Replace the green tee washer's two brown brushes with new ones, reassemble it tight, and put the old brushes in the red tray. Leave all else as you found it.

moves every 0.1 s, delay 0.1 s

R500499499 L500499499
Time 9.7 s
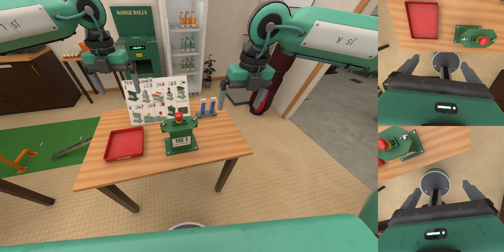C545 R541567335500600499600500506110e628523304 L441560351501600500600499506110e370518292 E496545

B502497501
B506490503
B511480506
B517469509
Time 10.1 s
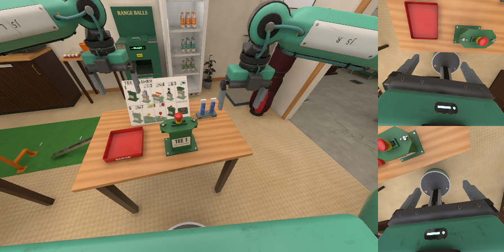C545 R542566335501600499600499506110e629523304 L441560352501600500600499506110e370519293 E496545

B522460512
B526453514
B530447516
R500499498 B532443518
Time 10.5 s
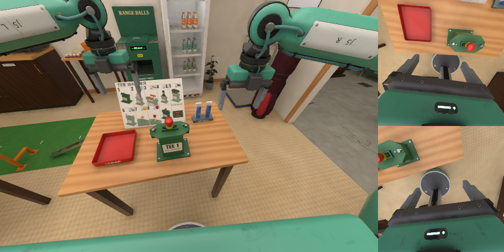C545 R542567335500600499600500506110e626523302 L441560352501600500600499506110e368518292 E496545

B534440519
B534440518
B533441517
B530446516
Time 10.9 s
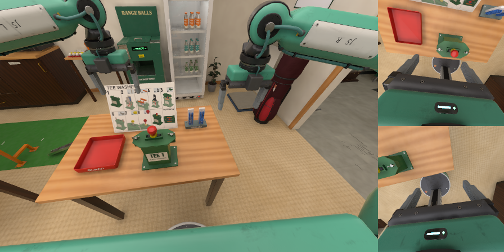C545 R541567335500600499600500506110e626523301 L441560352501600500600499506110e367518291 E496545

B528450515
B524457513
B519466510
B513476507
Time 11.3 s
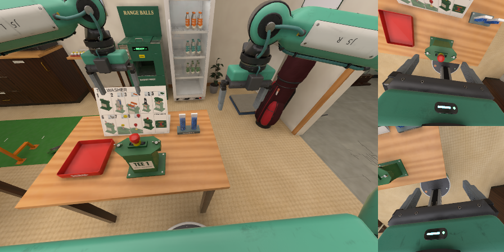C546 R541567335500600499600500506110e626523302 L440559351501600500600499507110e368518291 E496545

B507486504
hold
hold
hold
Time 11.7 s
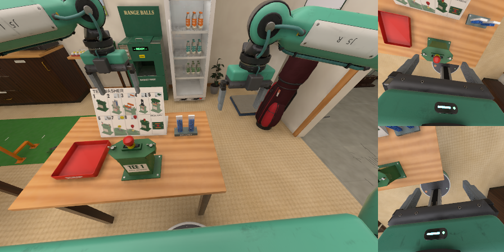C545 R541567334500600499600500506110e628523303 L440559351501600500600499506110e369518292 E496545

hold
hold
hold
hold
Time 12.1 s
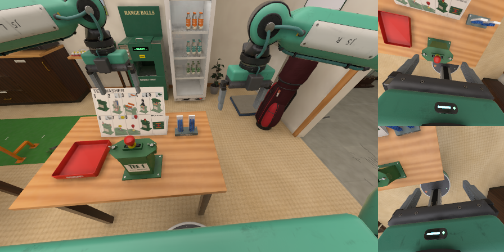C545 R541567335500600499600500506110e628523303 L441560352501600500600499507110e370518292 E496545

hold
hold
hold
E501500
E517498
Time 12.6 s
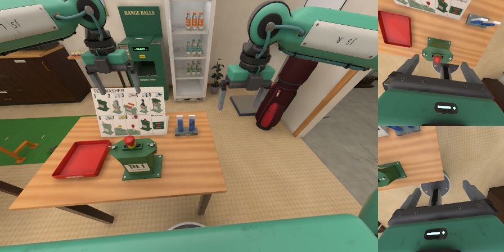C545 R541567335500600499600500506110e628523304 L441560351501600500600499506110e370518292 E496545

E545495
E577492
E599490
E600489
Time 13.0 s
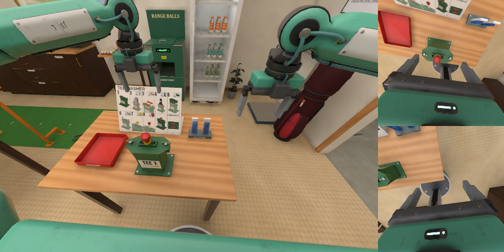C544 R561567325500600499599500487110e640524277 L465560360501600500599499487110e384519316 E507544

E579491
hold
hold
hold
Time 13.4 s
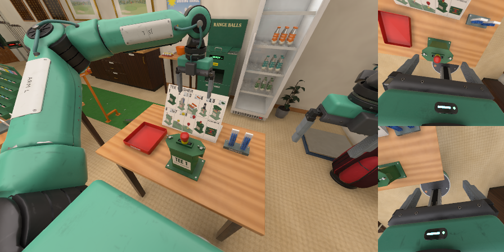C542 R587568300500600499590500456110e648524231 L508561364501600500590499457110e417520347 E525542

hold
hold
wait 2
R487503505500500500460 L490508496500500500460
R474507512500500500460 L479517493500500500460
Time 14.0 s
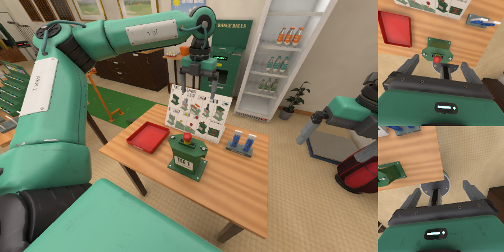C542 R588568299500600499589500455110e648524229 L509561364501600500590499455110e419520348 E526542

R461511519500500500460 L468526492500500500460
R455512522500500500460e479492543 L464530491500500500460
R453513523501500500460e475491544 L463533489500500500460
R453513522501500500460e472493545 L464533488500500500460
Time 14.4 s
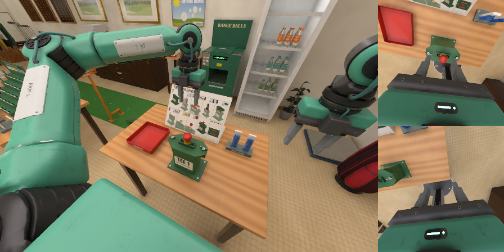C542 R575572306500600499589500455048e642522242 L499571361500600500590500456044e407526347 E526542

R454513522501500500471e471497544 L466534488500501500475
R454514522e469499543 L470536489
R455514522e467501541 L480541491
R455514522e465502540 L489543493
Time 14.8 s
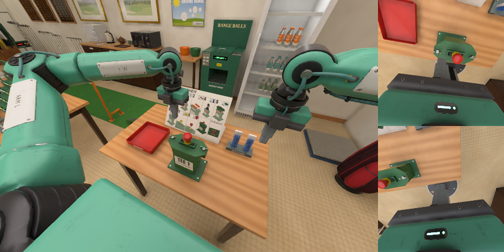C542 R556578316500600499589499455000e630520261 L485586357501600500589500455000e393535342 E526542

R455514523e463503538 L498538495
R455514522e462505536 L503528497
R456516522e462508533 L504514498
R459520521e462511531 L502504498
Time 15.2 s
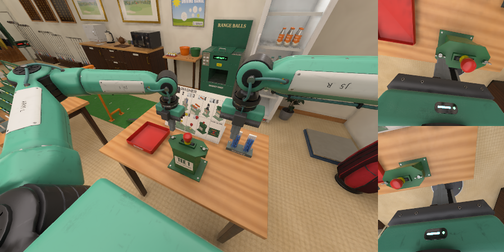C542 R537584326500600499589499455000e615520277 L483602356500600500589500455000e391541342 E526542

R465527519
R472531517
R482532514
R490527509
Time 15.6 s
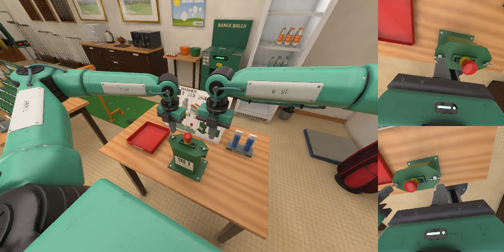C542 R522595335501600499589499455000e601526288 L483603356500600500589500455000e392542343 E526542

R497516504
R499505500
hold
hold
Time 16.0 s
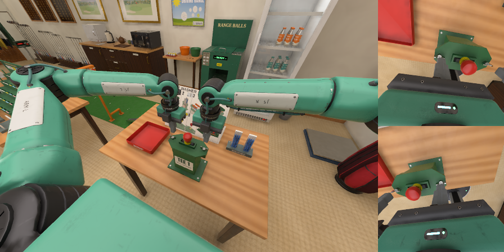C542 R518603338500600500589500455000e598530291 L483603356500600500589500455000e391542342 E526542

hold
hold
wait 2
R502498497 L501498498
L501498497
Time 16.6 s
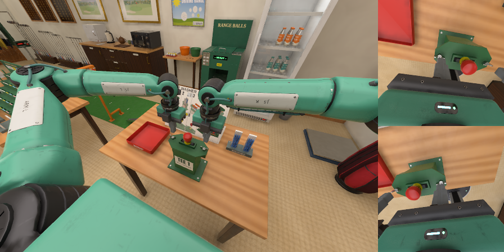C542 R518603338500600500589500455000e598530291 L483603356500600500589500455000e391542342 E526542

hold
hold
hold
R498510506 L498505508500499500500
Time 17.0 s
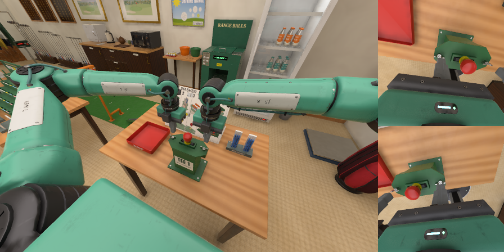C542 R519602338500600500589500455000e598530291 L483603355500600500589500455000e391541343 E526542

R497521513500499500500 L497513516
R497528512 L497522515
R498528506 L497525507e503508503
R492517498 L492517498e496506498
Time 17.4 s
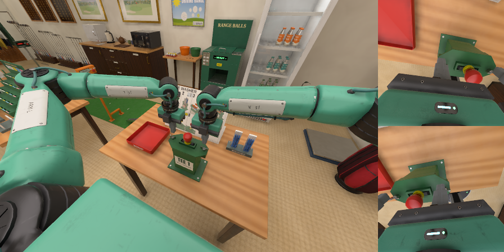C542 R518611342500600499590499456000e596535294 L482609361500600500590500456000e392544343 E526542

R485505492 L486505491e488505492
R484499485 L484498484e484504489
R488499480 L487498480500500500500e488503491
R496499476 L495499477e495501496
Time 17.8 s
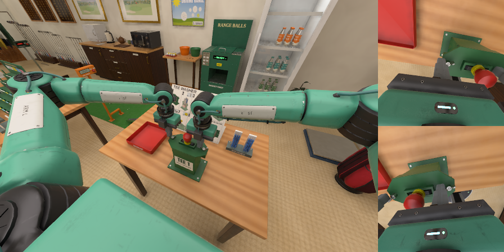C542 R512615339500600500590500456000e593537295 L477612357501600500590500456000e387546340 E526542

R504499477e509494495 L504499477
R514499482 L514499481
R521499487 L521499487
R523499494 L523499494
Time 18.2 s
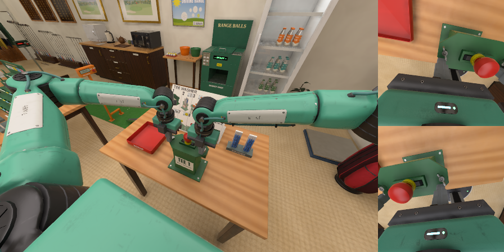C542 R515615331500600500590500456000e596535294 L479613350500600500590500456000e387546340 E526542

R522499503 L522498503
R517499512 L517499512
R512499518 L512499518
R504499521 L504499521
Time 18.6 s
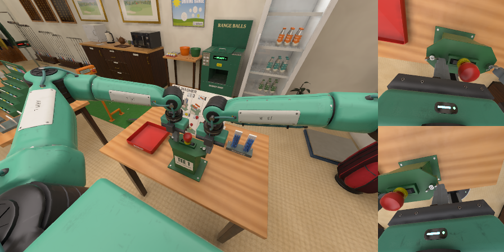C542 R522615334500600500590500456000e602535291 L487612352500600500590500456000e395544346 E526542

R496499520 L496499520
R487499515 L487499516
R481499510 L481499510e485501491
R478499503 L478499503
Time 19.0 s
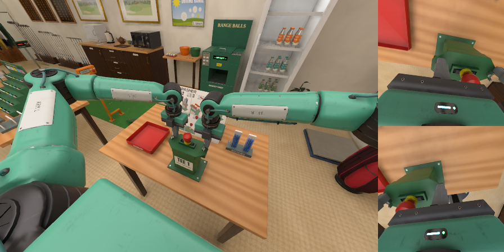C542 R520615341500600499590500456000e598537293 L484612360500600499590500456000e394545345 E526542

R479499495 L479499495
R484499486 L484499486
R489499479e496494500 L489499479
R497499476 L496498476
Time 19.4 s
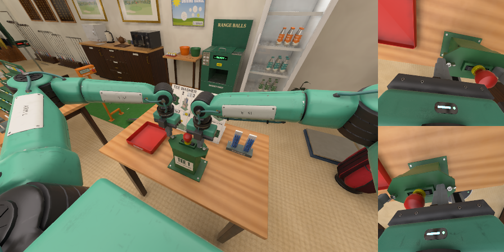C542 R512615339500600500590500456000e593537295 L477612357501600500590499456000e387546340 E526542

R504499476 L504498476
R514499482 L514499481
R520499487 L521500487
R523499495 L523499495
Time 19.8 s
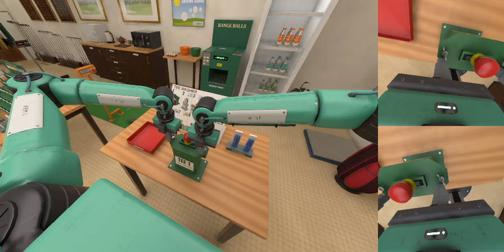C542 R515614331500600500590500456000e597534294 L480613350500600500590500456000e388546340 E526542

R522499503 L521498503e522494513
R517499512 L517499512e517493510
R512499518 L512500518
R504499521 L504499521
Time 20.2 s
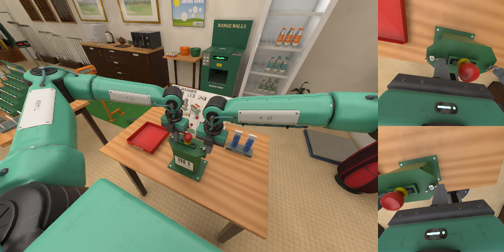C542 R522614334500600500590500456000e602535291 L487613352500600500590500456000e395544346 E526542

R497499520 L496499520
R487499515 L487499516
R480499510 L481499510
R477499503 L478499503
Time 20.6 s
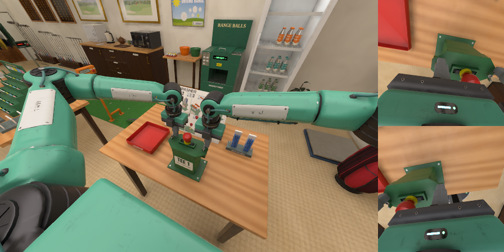C542 R520614341500600499590500456000e598537293 L484612360500600499590500456000e394544345 E526542

R479500495 L479499495
R484499485 L484499485
R489499479 L489498478
R497499476 L496498476
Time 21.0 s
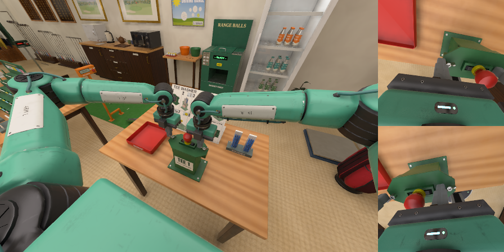C542 R512614338500600500590499456000e593537295 L477613357501600500590499456000e387546340 E526542

R504499477e509494495 L504498477
R514499482 L514499482
R520500487 L520499487e518492512
R523499494 L523499494
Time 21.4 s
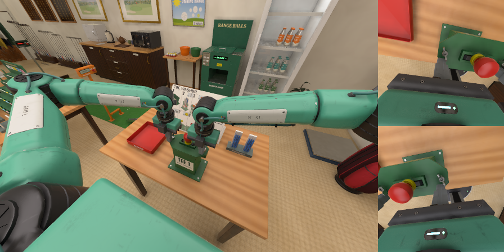C542 R515614331500600500590500456000e596534294 L479612350500600500590500456000e387546340 E526542

R522499502 L522499502
R517499512 L517500512
R512499518 L511500519
R505499521 L504499521
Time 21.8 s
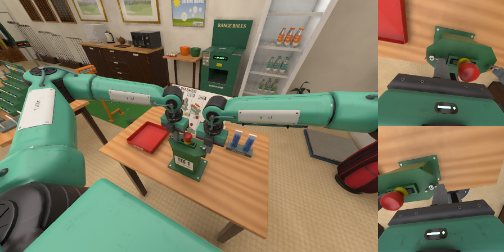C542 R522614334500600500590500456000e602535291 L487612352500600500590500456000e395544346 E526542

R497499520 L497499520
R487499515 L488499515
R480499511 L481499510
R478499503 L478499503e482502489
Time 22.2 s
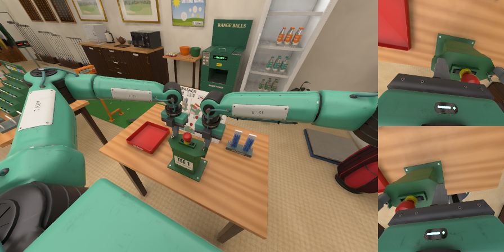C542 R520614341500600499590500456000e598537293 L484612360500600499590500456000e394545345 E526542

R479499495 L478499495
R484499485 L483499485
R489499479 L489499479
R496499476 L497498476
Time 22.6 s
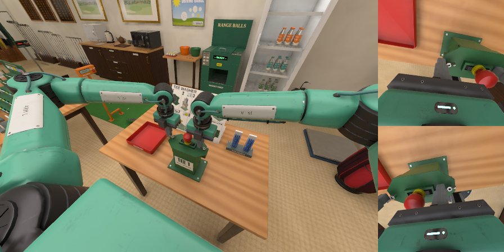C542 R513615338500600500590500456000e593537295 L477613357501600500590499456000e387546340 E526542

R504499477e508494495 L504498477
R514499482 L514499482
R521500487 L520499487e520494513
R523499494 L523499494e521492514
